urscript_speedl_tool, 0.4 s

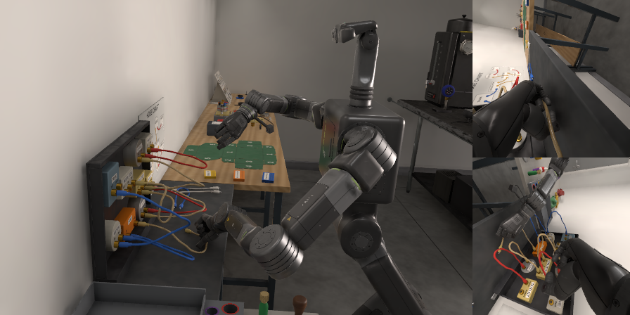R -49 398 1401, -73 69 3, -4 -1 -100, 13, tips 17 27 106, 17 67 107, 6 44 74, -10 40 66, -21 39 59. L -97 691 1260, -66 74 7, -11 0 -99, 4, tips 18 -34 104, 18 -61 106, 6 -44 72, -10 -41 64, -21 -40 58. Base. Camera 1513, 1 29 96, 100 -4 0

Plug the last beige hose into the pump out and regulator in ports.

speedl(in_tool([0.000, 0.000, 0.000, 0.00, 0.00, 0.00]), a=5) # right
rq_move(221) # right
set_thumb([0.000, 0.000, 0.000]) # right
set_index([0.000, 0.000, 0.000]) # right
set_middle([0.000, 0.000, 0.000]) # right
set_ring([0.000, 0.000, 0.000]) # right
set_little([0.000, 0.000, 0.000]) # right
speedl(in_tool([-0.022, 0.001, 0.014, 0.00, 0.00, 0.00]), a=5) # left
rq_move(255) # left
set_thumb([-0.001, 0.002, 0.005]) # left
set_index([-0.001, 0.000, 0.005]) # left
set_middle([0.000, 0.000, -0.008]) # left
set_ring([0.000, 0.000, -0.006]) # left
set_little([-0.001, 0.000, -0.004]) # left
set_base([0.000, 0.000, 0.000])
